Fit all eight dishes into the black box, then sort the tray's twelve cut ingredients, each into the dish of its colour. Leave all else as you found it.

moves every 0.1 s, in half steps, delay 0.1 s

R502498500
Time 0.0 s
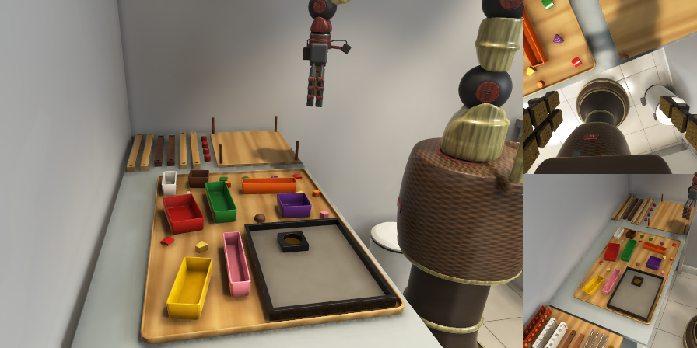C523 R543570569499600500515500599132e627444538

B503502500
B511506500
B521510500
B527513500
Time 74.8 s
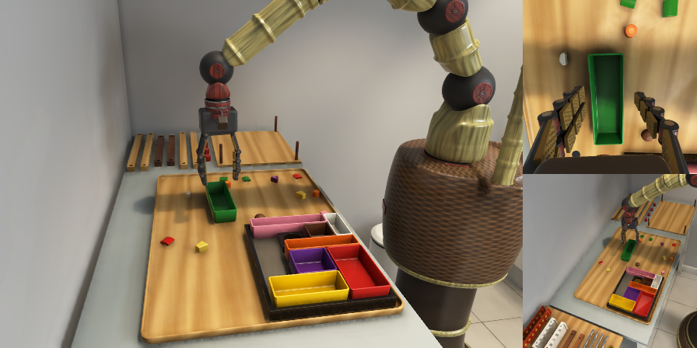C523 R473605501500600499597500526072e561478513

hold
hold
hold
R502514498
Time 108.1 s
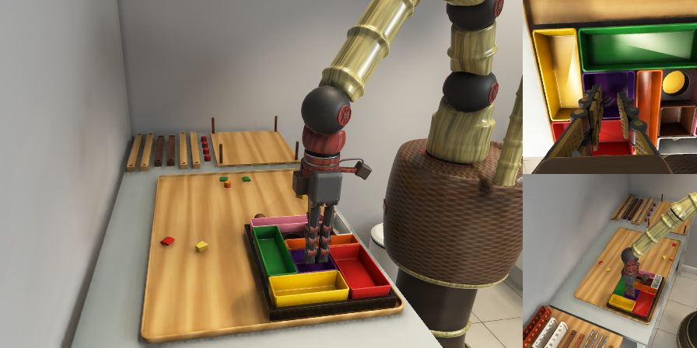C523 R528610419500600500481500598022e588472474

R503524503
R503520503
R502512502
R502506502500500502508
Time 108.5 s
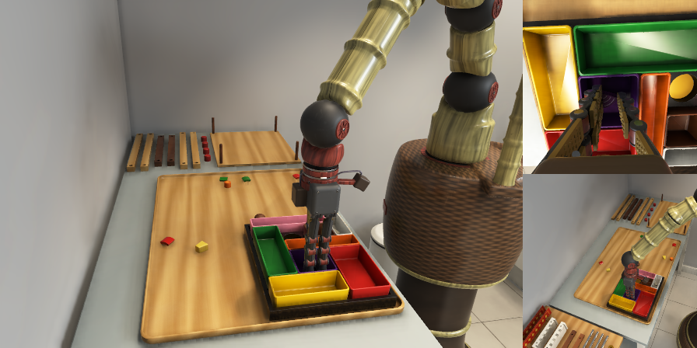C523 R528615419500600500481500598022e586476472

hold
R504496501
hold
hold
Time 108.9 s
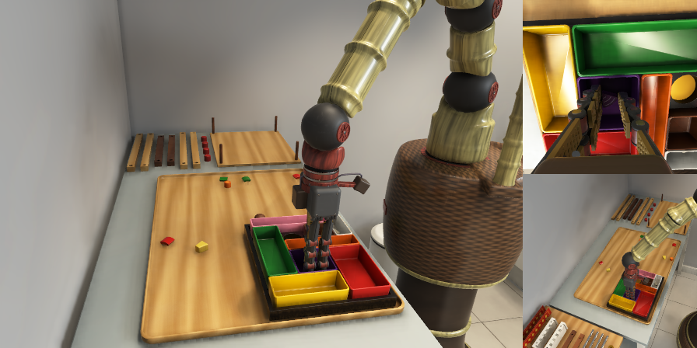C523 R528616419499600499482500598028e586476472

hold
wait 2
R502484502
R502470502
R502456502
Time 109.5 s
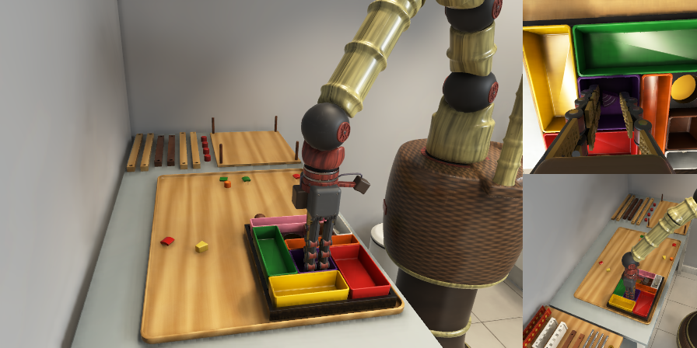C523 R528614419499600499481500598030e587474473

R503454507500500500509
R494456527
R485462556500498498500
R473472592
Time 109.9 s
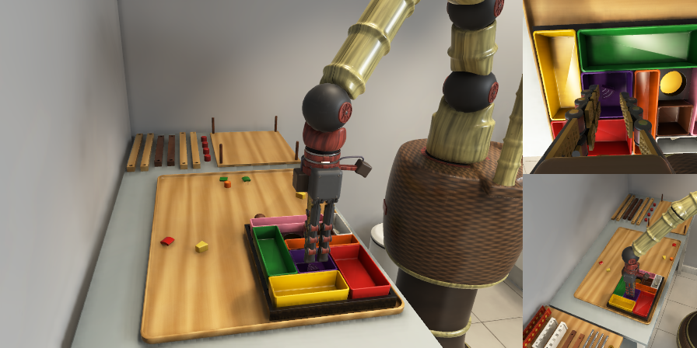C523 R527607421499600499481500598030e588471476

R465478617500498500500
R464488631500498500500
R463492633
R461496633502496500500
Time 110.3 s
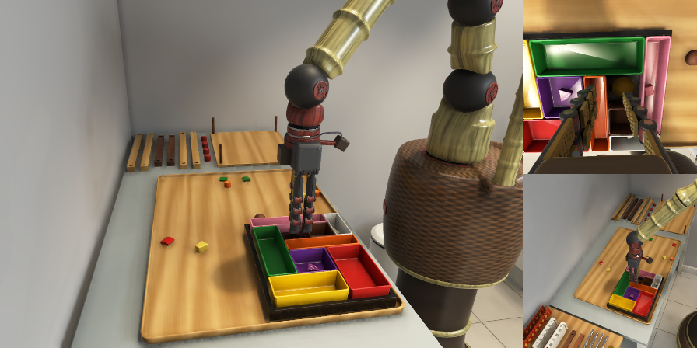C523 R520603443499600499480501598039e588465488

R459496632
R461498633502496500500
R461500635
R459502634502496500500
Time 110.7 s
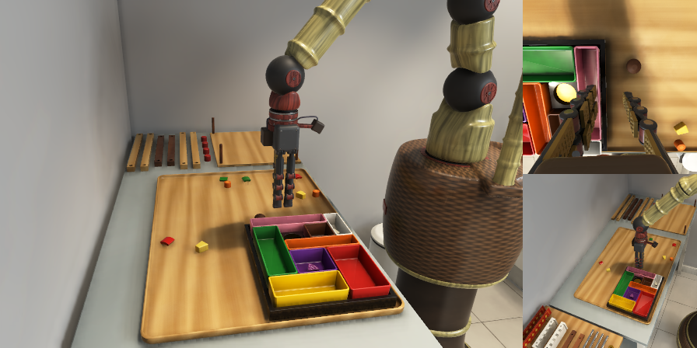C523 R512603470500600499478501597039e585463501

R459504634
R459506632
R461508633504498501500
R461510635504496501500
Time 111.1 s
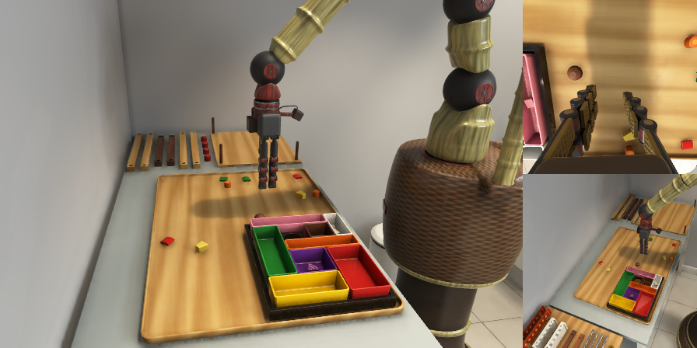C523 R503604498500600499476501597039e580464513

R461512633
R461512624502498502500
R466514611
R475512584502498500500
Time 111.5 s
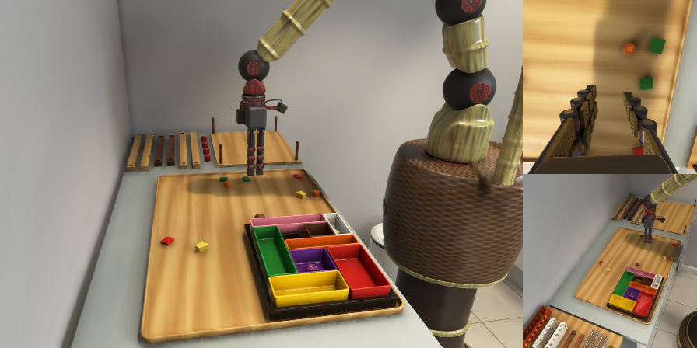C523 R495607525500600499474501597039e574468525

R486512554
R494506525
hold
hold
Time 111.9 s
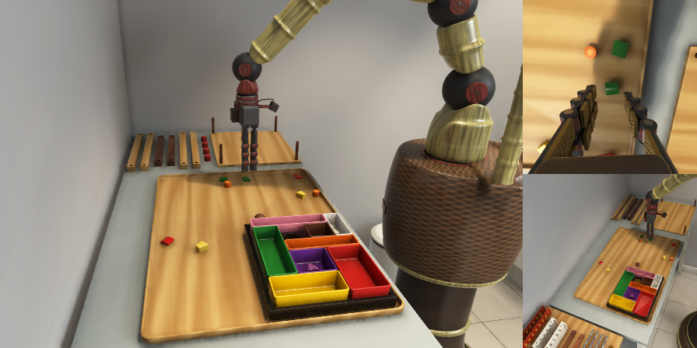C523 R491610538500600500473500596039e570471531

hold
R499514504500494502500
R497532505500488502500
R499542504500490500500
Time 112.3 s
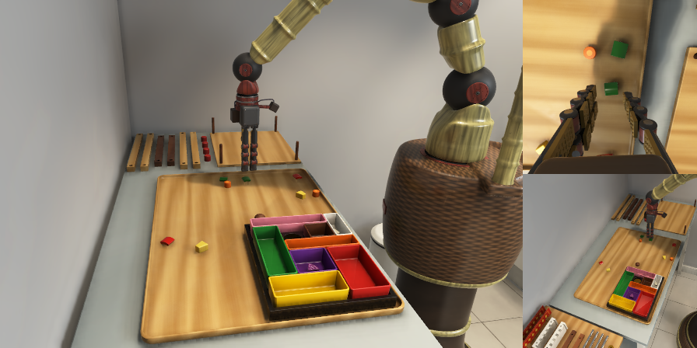C523 R491610538500600500472500596039e570472531

R502538502
R504528501
R504516501
hold
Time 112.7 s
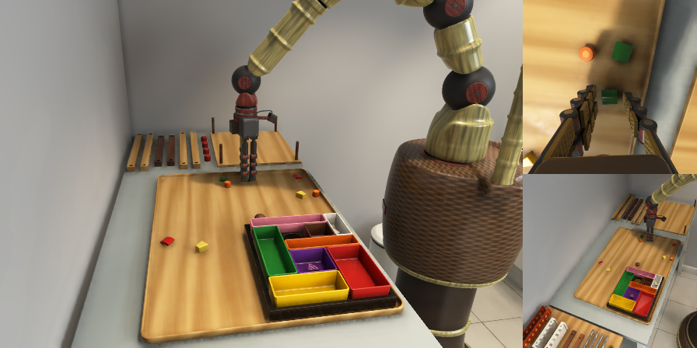C523 R490619538500600500468500595039e566476531

hold
R503496503500500500482
hold
hold
R502498500
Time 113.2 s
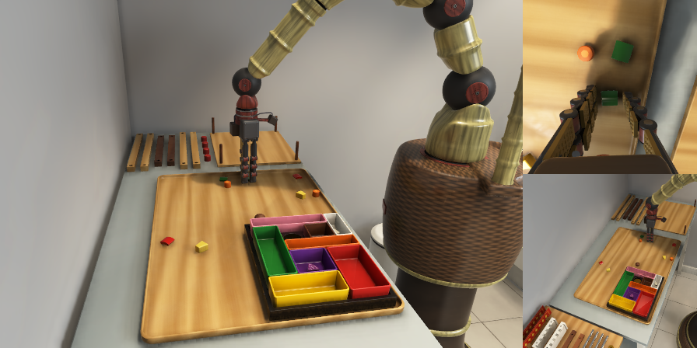C523 R490620538500600500468500595039e565477531

hold
R502496500
hold
hold
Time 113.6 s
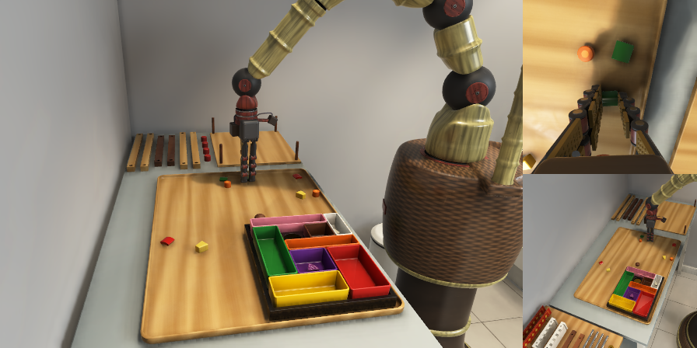C523 R490620538500600500468500595023e565477531

hold
hold
R502476500
R503452495
R508434467
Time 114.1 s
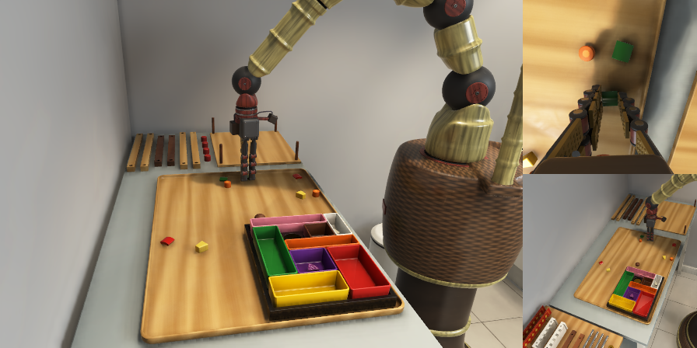C523 R490617538500600500468500595023e566476531

R515434434500502500500
R518444404500504500500
R520458386500504500500
R522474378500504500500
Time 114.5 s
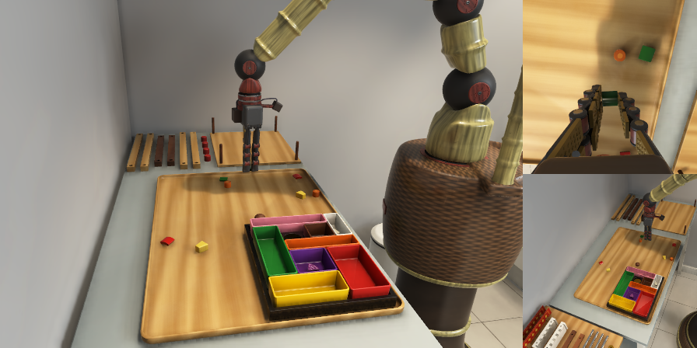C523 R493605523499600500469499595023e573469525

R520480377498506500500
R522486376498506500500
R522490376498506500500
R525496374498506500500
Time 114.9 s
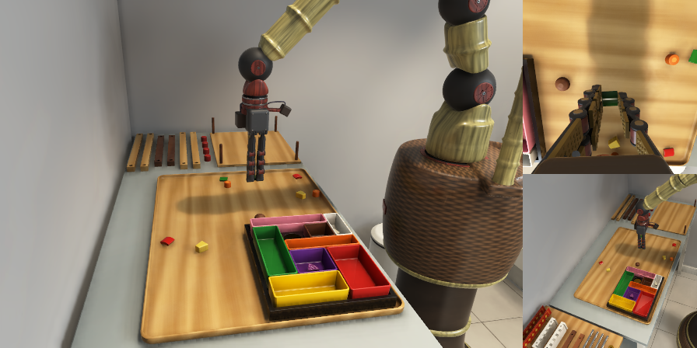C523 R498602493499600501474499596023e578466510

R522498376498506500500
R522500376498506500500
R522502376498506500500
R523506374498506500500
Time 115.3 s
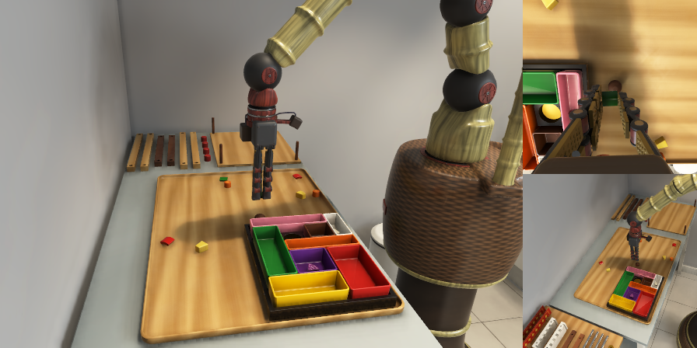C523 R501602470499600501477499597023e578467501

R524510376
R520512386498504502500
R518514402
R514512429498502500500
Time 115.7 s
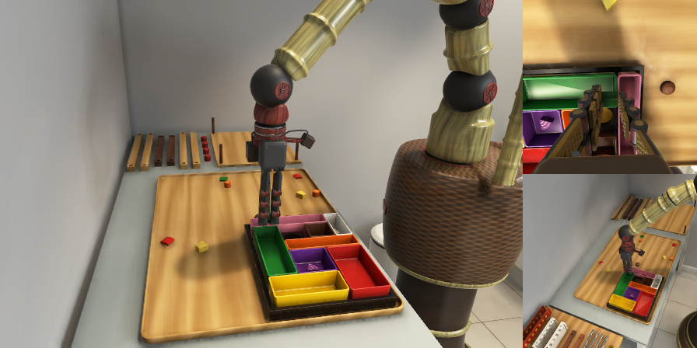C523 R505605445499600501481499598023e578471488

R510510455
R504506481
hold
R502496502
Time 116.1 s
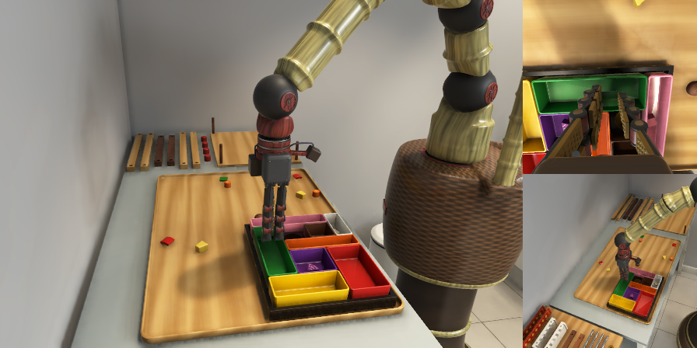C523 R507607436500600501481499598023e578474482

hold
hold
R502506500
R502514500498502502500
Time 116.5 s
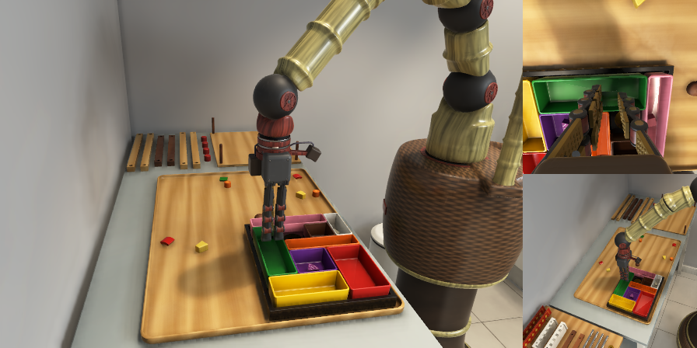C523 R507608436500600500481500598023e578475482

R503526503
R503530503
R503530503
R502522500
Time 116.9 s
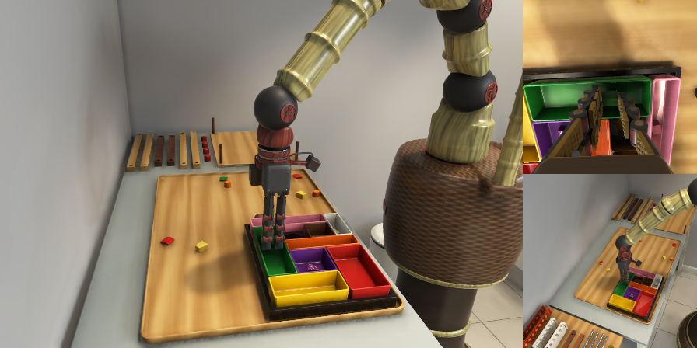C523 R507614436499600499482501598023e576478481

R502514502500500500500
R503508503500500500507
hold
hold
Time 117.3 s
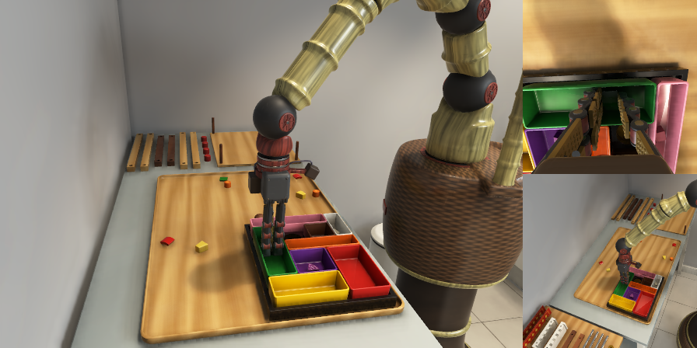C523 R507617436500600499482500598023e575479480

R502496500
hold
hold
hold
hold
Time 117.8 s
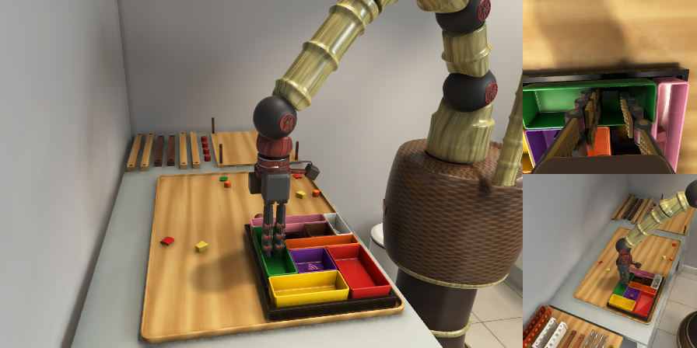C523 R507617436499600499482501598030e575479480

hold
R503482503
R502466502
R502450502
R501448506500500500504
R494450527
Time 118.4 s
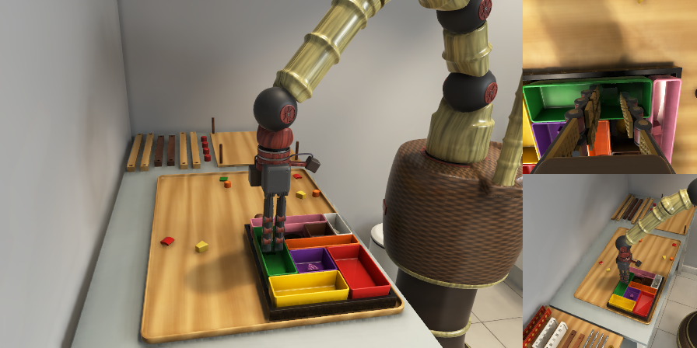C523 R507610436499600499482501598030e577475482

R484458554
R471470590
R463480617
R462490631
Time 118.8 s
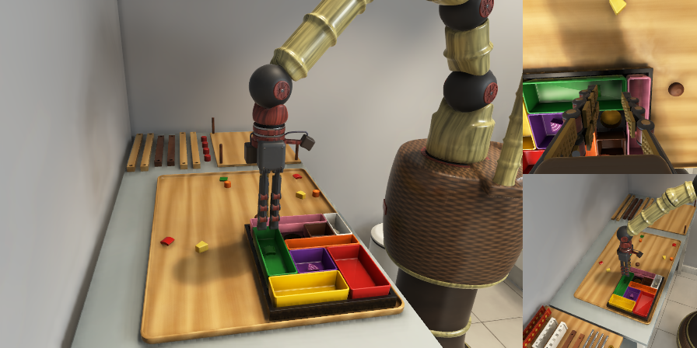C523 R503603446499600499482501598034e578471488

R459492632
R459498632
R457500632
R459504632
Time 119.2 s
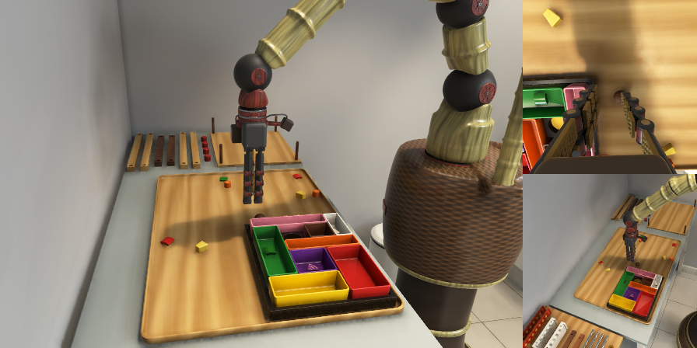C523 R493603477500600499482501598034e573470504

R459506632
R459510632
R460512630
R462516623
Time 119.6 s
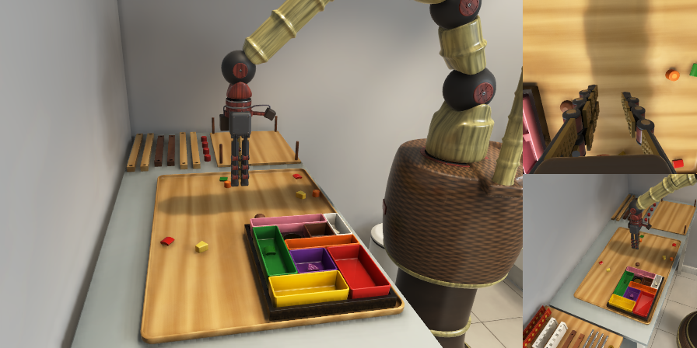C523 R485605504500600499482501598034e567473517

R465518609
R475516581
R484512552
R493504523
